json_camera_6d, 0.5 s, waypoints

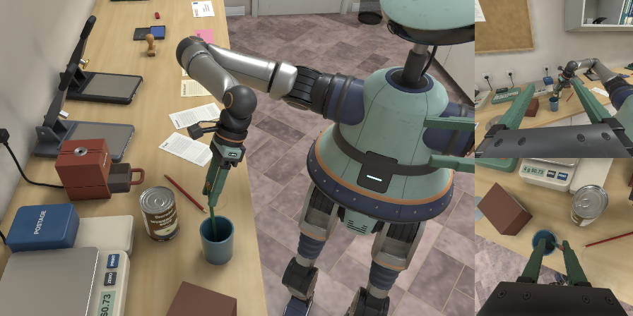R -62 84 892, -30 87 39, -34 -48 81, 34. L 314 -27 630, -97 -11 21, 22 -71 67, 80. Camera 847, 0 -72 -69
{"right": {"position": [-0.062, 0.084, 0.892], "rotation": [-0.891, -0.111, -0.441, -0.342, -0.476, 0.810], "gripper": 0.034}, "left": {"position": [0.314, -0.027, 0.630], "rotation": [-0.078, -0.695, -0.715, 0.224, -0.711, 0.666], "gripper": 0.080}}

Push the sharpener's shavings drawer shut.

{"right": {"position": [-0.054, 0.035, 0.877], "rotation": [-0.893, -0.113, -0.435, -0.333, -0.484, 0.809], "gripper": 0.034}, "left": {"position": [0.314, -0.027, 0.630], "rotation": [-0.078, -0.694, -0.715, 0.224, -0.711, 0.666], "gripper": 0.080}}
